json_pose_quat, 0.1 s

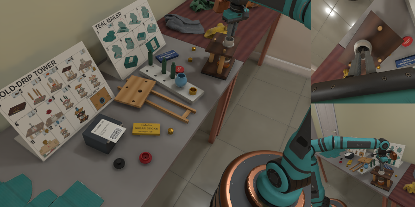R 557 -335 211, 0 0 -100, 50 87 0, 12. Camera 210 736 821, 42 -55 -72, -80 -60 0
{"arm": {"position": [0.557, -0.335, 0.211], "rotation": [0.001, 0.257, 0.966, 0.000], "gripper": 0.012}}

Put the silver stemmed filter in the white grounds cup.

{"arm": {"position": [0.558, -0.335, 0.205], "gripper": 0.009}}
